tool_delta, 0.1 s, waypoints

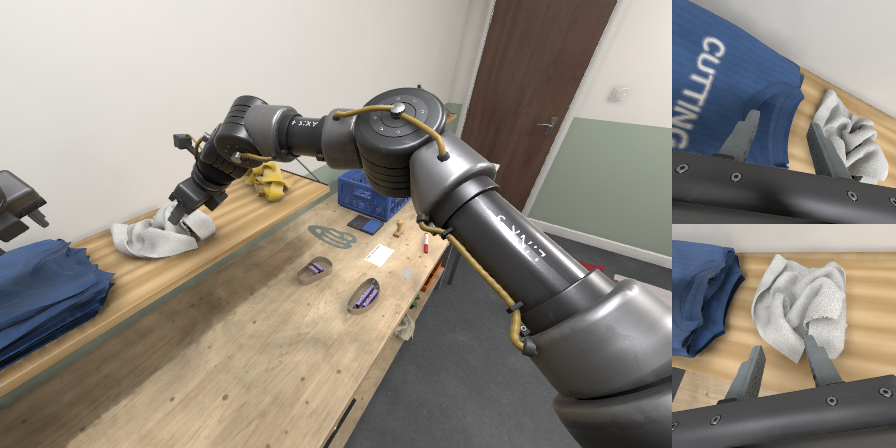R -328 312 501, -69 70 18, 26 1 97, 46. L -527 269 363, -45 76 47, 47 -24 85, 56. Base. Head -17 34. Camera 905, 0 56 83, 100 0 0

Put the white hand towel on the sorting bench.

R490500512499500501500 L504541530501499505500 B500500500 E501500
